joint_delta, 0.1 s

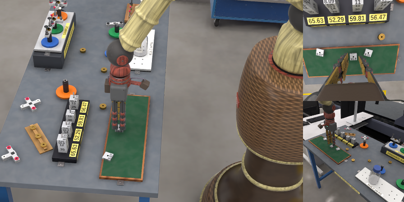R joints -15 34 28 85 0 32 17, 618 154 55, 0 0 -100, -4 -100 0, 37. Torso joints 212. Camera 529 1379 1231, -1 -75 -66, -100 -3 4

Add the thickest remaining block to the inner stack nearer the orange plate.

R500503502498500497500500
